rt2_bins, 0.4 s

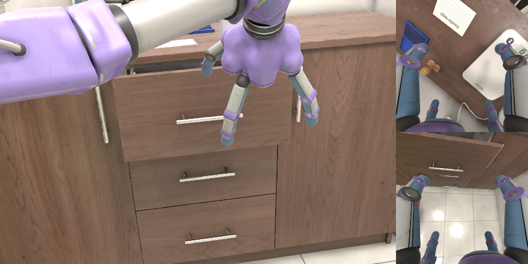R 623 -274 223, 39 46 -79, 38 -87 -32, 195, tips 0 -110 179, 109 0 179, 0 109 179, -109 0 179. L 662 355 340, 27 4 -96, -56 -81 -19, 195, tips 0 110 179, 110 0 179, 0 -110 179, -110 0 179. Camera 120 -779 475, 53 74 -42, 80 -60 -6

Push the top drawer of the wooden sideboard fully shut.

0 138 180 81 113 145 127 0 128 128 128 128 128 128 128 128 128 128 128 128 128 128 128 128 128 128 0 128 128 128 128 128 128 128 128 128 128 128 128
